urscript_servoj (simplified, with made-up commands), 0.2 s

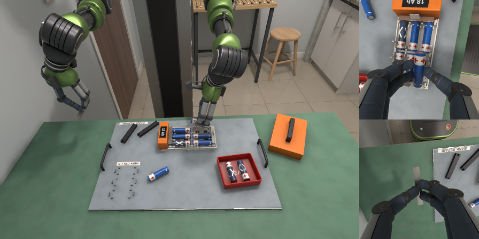R joints -5 -7 106 -35 -100 -91, 414 -241 150, 0 9 -100, -1 100 9, 0, tips 0 -8 145, 12 7 146, -12 7 146. L joints -1 -4 88 17 -111 -2, 410 147 69, 23 -29 -93, -97 -6 -22, 13, tips 0 15 145, 12 -16 147, -12 -15 147. Torso joints 820. Base. Camera 923 120 574, -71 -6 -70, -3 100 -6
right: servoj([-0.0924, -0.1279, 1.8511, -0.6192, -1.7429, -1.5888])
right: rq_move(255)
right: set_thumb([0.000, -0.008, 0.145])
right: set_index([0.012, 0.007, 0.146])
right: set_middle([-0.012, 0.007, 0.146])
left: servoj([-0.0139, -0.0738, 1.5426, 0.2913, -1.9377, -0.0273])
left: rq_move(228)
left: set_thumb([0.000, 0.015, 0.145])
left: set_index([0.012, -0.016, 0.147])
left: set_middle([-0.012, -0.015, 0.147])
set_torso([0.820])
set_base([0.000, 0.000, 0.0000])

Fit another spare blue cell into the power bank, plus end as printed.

right: set_thumb([0.000, -0.001, 0.142])
right: set_index([0.012, 0.001, 0.144])
right: set_middle([-0.012, 0.001, 0.144])
left: servoj([-0.0282, -0.0388, 1.4646, 0.2733, -1.9324, -0.0313])
left: rq_move(255)
left: set_thumb([0.000, 0.007, 0.142])
left: set_index([0.012, -0.009, 0.144])
left: set_middle([-0.012, -0.007, 0.144])
set_base([0.000, 0.000, 0.0001])
